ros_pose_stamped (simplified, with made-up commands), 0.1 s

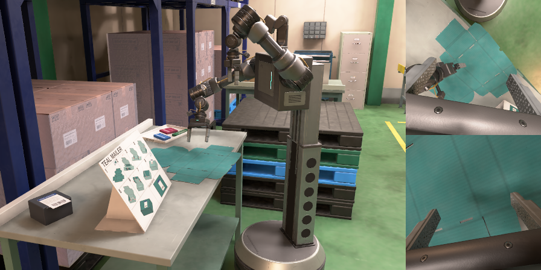R 503 -62 935, 23 43 -87, 71 -69 -16, 110. L 316 -7 1266, 0 0 -100, 0 100 0, 110. Base. Camera 915 1908 1589, -21 -93 -30, -97 22 -1
right_pose: {position: {x: 0.5029, y: -0.0618, z: 0.9350}, orientation: {x: -0.898, y: -0.360, z: -0.191, w: 0.164}}
right_gripper: {position: 0.1100}
left_pose: {position: {x: 0.3164, y: -0.0069, z: 1.2662}, orientation: {x: 0.001, y: -1.000, z: 0.000, w: 0.001}}
left_gripper: {position: 0.1100}
base: {forward: 0.0000, left: 0.0000, turn_left: 0.000}

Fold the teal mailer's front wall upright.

right_pose: {position: {x: 0.5034, y: -0.0237, z: 0.9452}, orientation: {x: -0.874, y: -0.413, z: -0.216, w: 0.139}}
left_pose: {position: {x: 0.3162, y: -0.0074, z: 1.2662}, orientation: {x: 0.001, y: -1.000, z: 0.000, w: 0.001}}
base: {forward: 0.0002, left: 0.0000, turn_left: 0.000}
